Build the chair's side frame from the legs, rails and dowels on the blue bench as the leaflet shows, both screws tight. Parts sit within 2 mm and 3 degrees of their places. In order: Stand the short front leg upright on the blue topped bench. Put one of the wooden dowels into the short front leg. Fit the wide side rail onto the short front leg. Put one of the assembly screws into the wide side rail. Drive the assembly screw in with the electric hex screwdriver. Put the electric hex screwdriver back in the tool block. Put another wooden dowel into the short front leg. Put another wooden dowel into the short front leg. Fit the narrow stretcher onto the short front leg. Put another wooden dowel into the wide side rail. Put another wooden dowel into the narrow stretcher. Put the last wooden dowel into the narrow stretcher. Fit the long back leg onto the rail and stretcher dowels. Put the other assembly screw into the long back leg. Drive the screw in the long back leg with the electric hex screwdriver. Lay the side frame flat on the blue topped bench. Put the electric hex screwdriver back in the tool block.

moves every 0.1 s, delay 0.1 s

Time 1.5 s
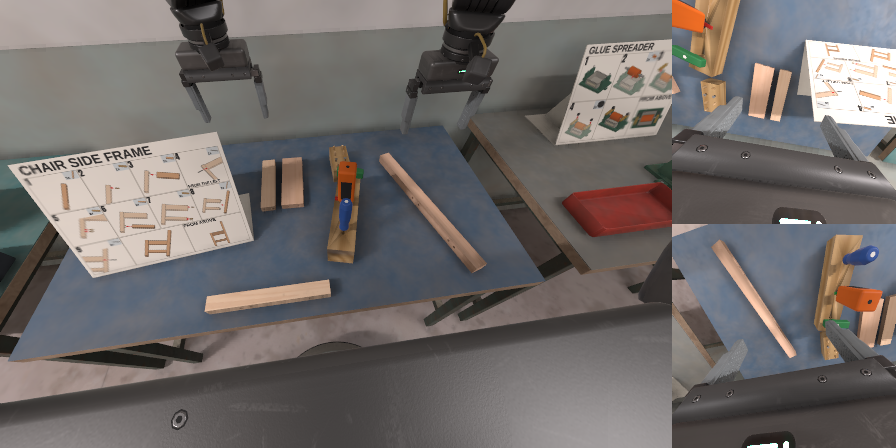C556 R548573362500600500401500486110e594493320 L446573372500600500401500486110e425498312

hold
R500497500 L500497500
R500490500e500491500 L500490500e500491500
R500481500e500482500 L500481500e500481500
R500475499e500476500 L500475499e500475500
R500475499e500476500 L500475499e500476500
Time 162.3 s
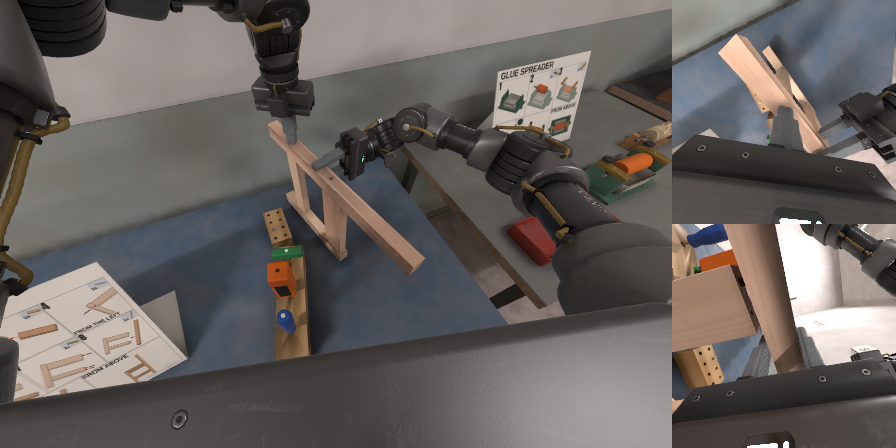C556 R488593350421500439500400500035e586575339 L473588373500600501598500479000e442507317

R501517500500500498500 L500520501
R501519500 L501522501
R501520500 L500523501
R501521500 L501524501
R501521500 L501524501
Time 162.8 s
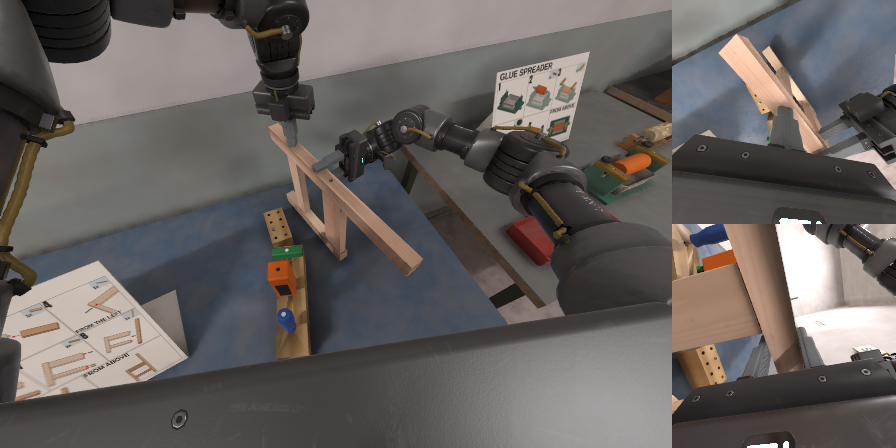C555 R487595351421500439500400499035e585576340 L473590374500600502598500479000e441508319

R501520501500500498500
hold
hold
hold
R501511501500500499500 L501512502
R501504501499500500500 L501503502
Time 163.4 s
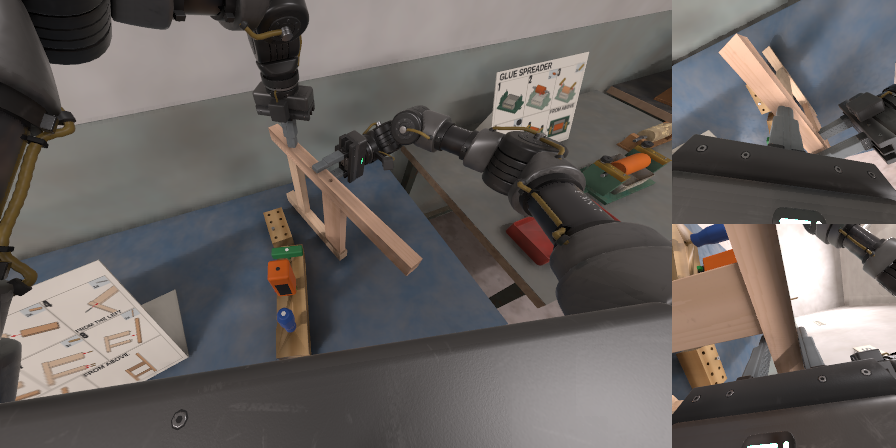C555 R487595351421500439500400499035e585576341 L473590374500600502598500480000e441509320

R502502501 L501500502
hold
hold
hold
R500502499
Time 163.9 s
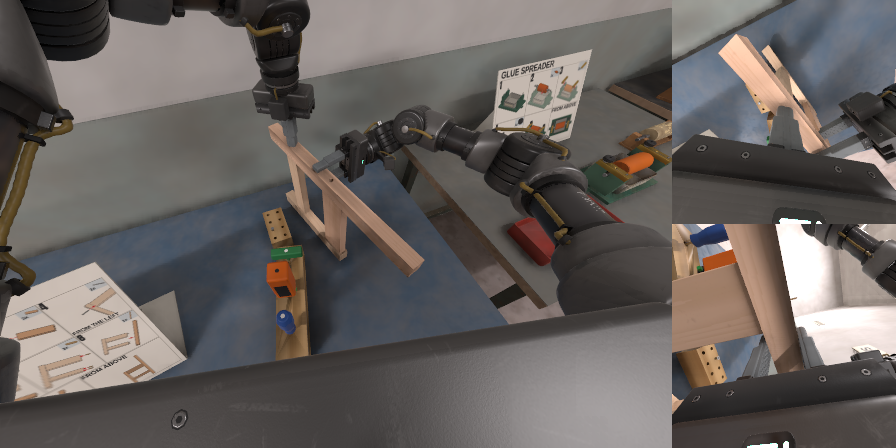C556 R488595350421500439500400500035e586576339 L473590372500600500598500479000e442508317

hold
hold
L500497499
L498493498500500500520
L492492492500497500500
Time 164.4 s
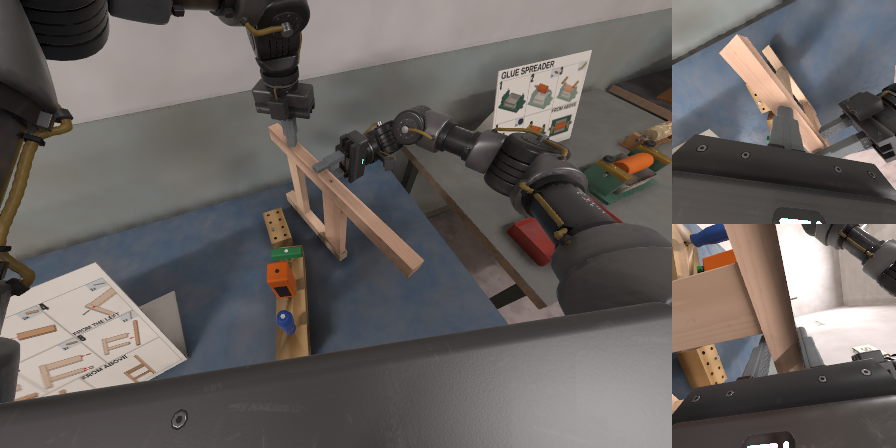C556 R488595350421500439500400500035e586576338 L473589372500600500598500479000e441508317

L485498484500493500500
L477516476500488500500
R499502499499500499500 L472535471500485500500e450509503
L472549471500483500500
L476556473500483500500
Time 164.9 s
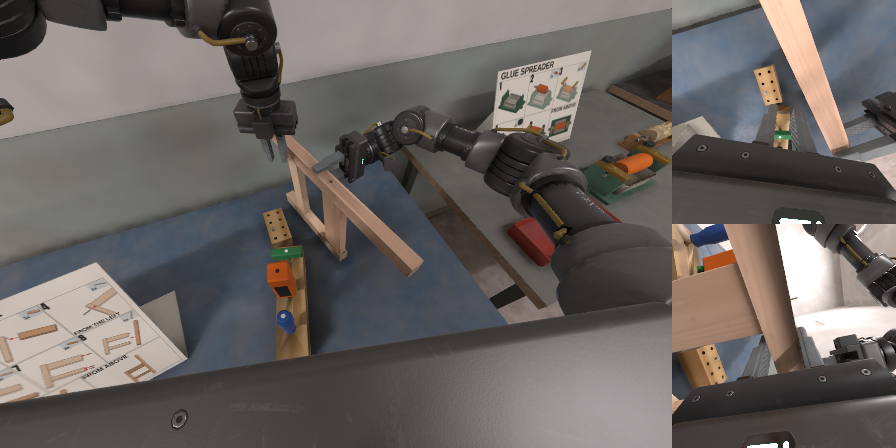C556 R488595350421500439500400500035e586576339 L464597362500600501600500497020e426507317

L480559477500483500500
L483561480499483500500
L485562484499483500500
L487561486500483500500e488543508
L490552490500487500500e493537506
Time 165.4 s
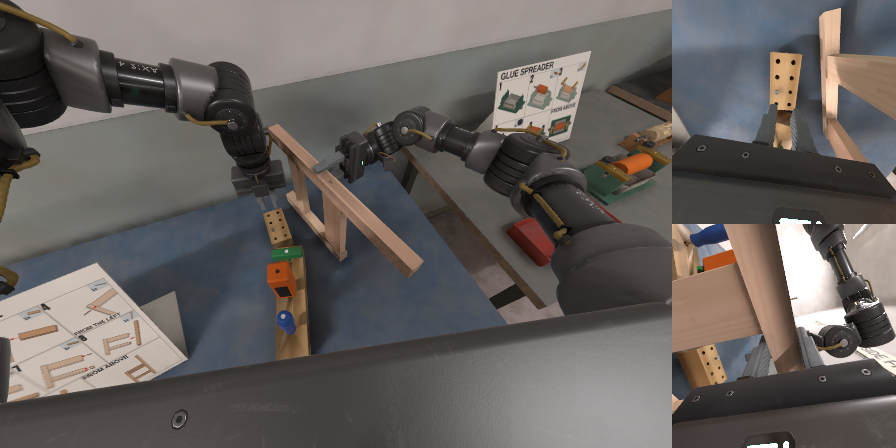C556 R488595350421500439500400500035e586576338 L454627352500600500596500526020e411526321

L494541493500491500500e496529504
L497526497501495500500e498518502
L499513499
hold
hold
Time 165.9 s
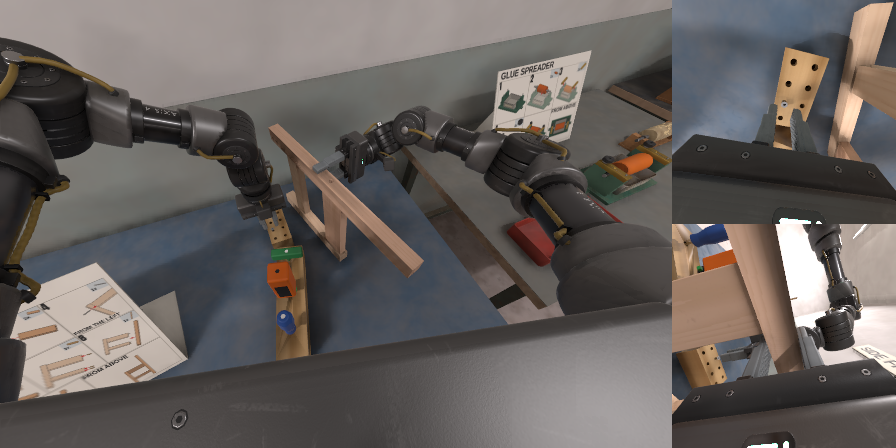C556 R488595350421500439500400500035e586576338 L452642349500600501593500538020e409538323

hold
L500504501
L499508501
L499514501
L499516501
L500515500
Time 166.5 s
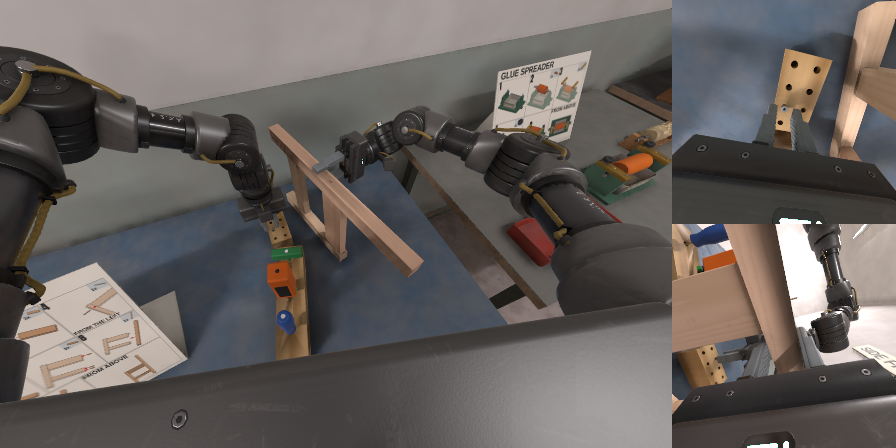C556 R488595350421500439500400500035e586576338 L452646350500600501593500537020e409540323

L500511500
L500506500
hold
hold
L500500500500500500480
hold
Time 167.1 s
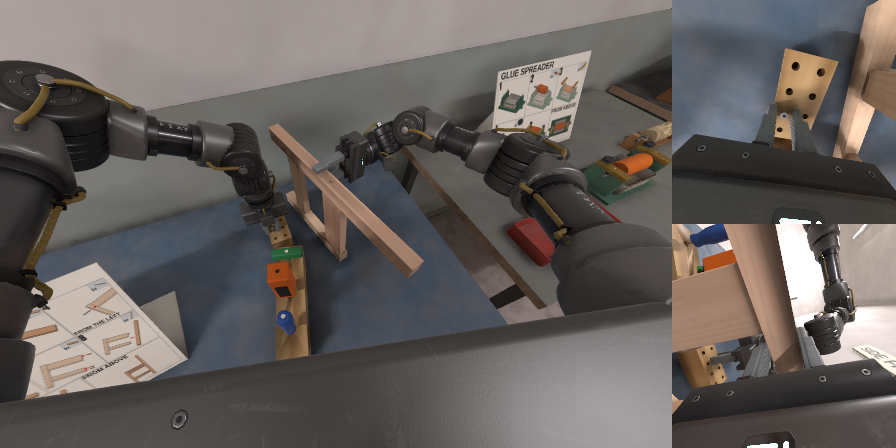C556 R488595350421500439500400500035e586576339 L452650350500600501593500537020e410544324

hold
hold
hold
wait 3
L499496500
L499491500
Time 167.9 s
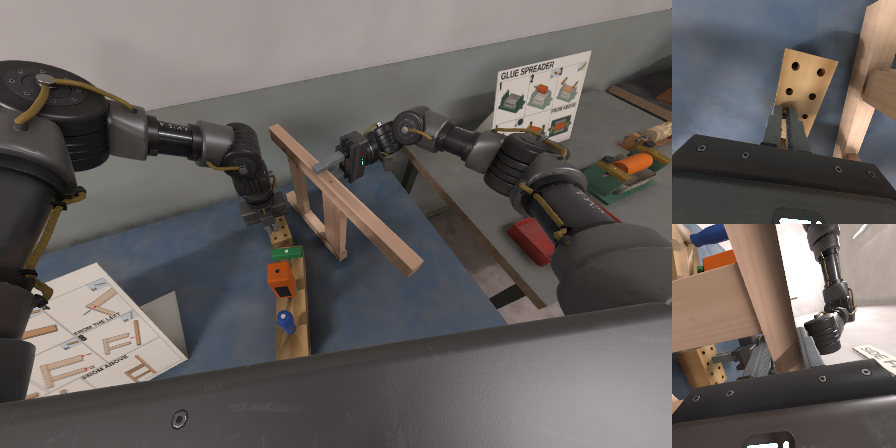C556 R488595350421500439500400500035e586576338 L452650350500600501593500537008e410544324

L500481500
L500472500
L500466500
L501463500
L505458500499500500500e502469495
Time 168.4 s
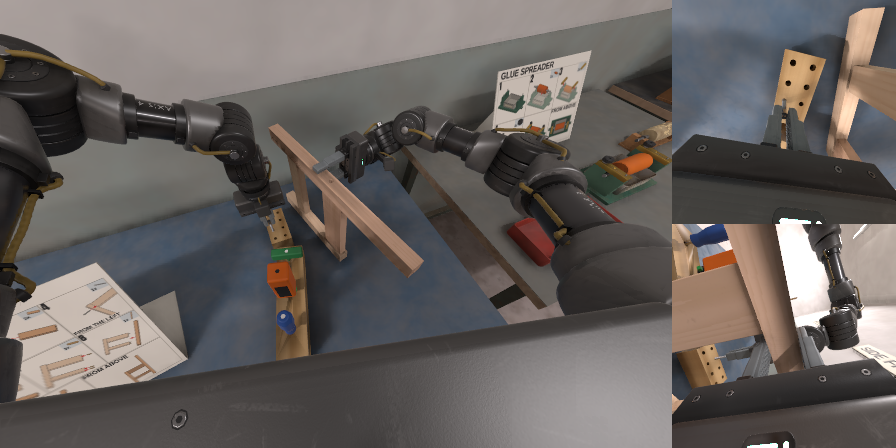C556 R488595350421500439500400500035e586576338 L452637350500600501593500537008e408536322

L511452499e506464494
L519446497e511461493
L525441496e515460492
L529440496e519461491
L531440495e523462490
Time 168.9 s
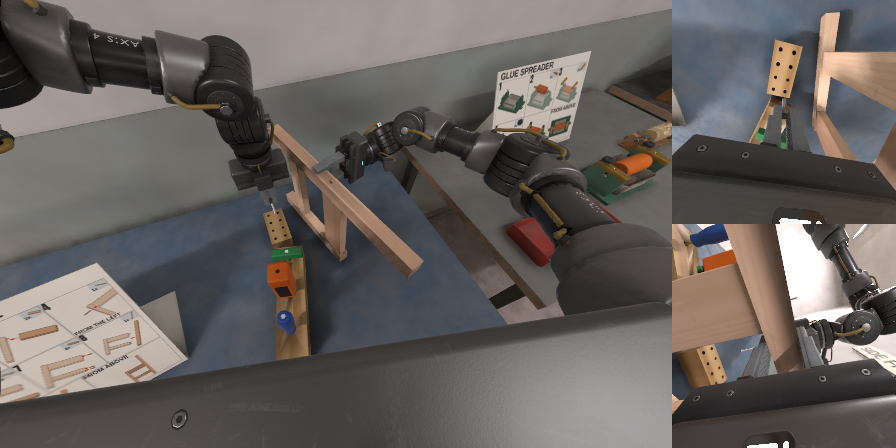C556 R488596350421500439500400500035e586576338 L460611349500600501593500537008e411519319

L532441495e526463488
L535442495e529464487
L537445494499500499500e534464484
L540448494e539462480
L545455494e544469481
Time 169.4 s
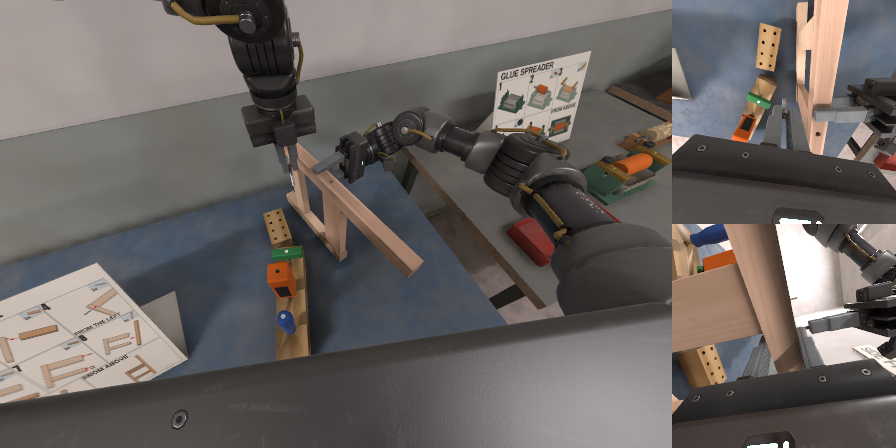C556 R488595350421500439500400500035e586576338 L478582346500600500593500538008e425500313

L546467493
L538487494
L526503497
L513510499
L504507500
